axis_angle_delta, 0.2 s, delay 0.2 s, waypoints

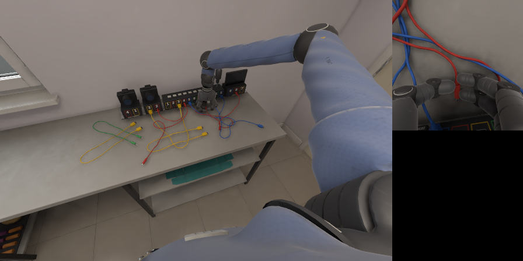R 866 -350 3, 8 -4 -100, 30 95 -2, 4, tips 0 -16 159, 15 8 160, -15 14 160. Base. Head -19 49. Camera 132 -32 708, 62 -21 -76, -32 -95 0

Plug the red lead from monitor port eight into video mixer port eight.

position: -0.1 0.0 1.1; rotation: -0.96 0.10 0.26 0.1; gripper: 0.0; thumb: 0.0 0.3 -0.2; index: 0.0 -0.2 -0.1; middle: 0.0 -0.3 -0.1
base: 0.0 0.0 0.0
head: 0.3 0.0
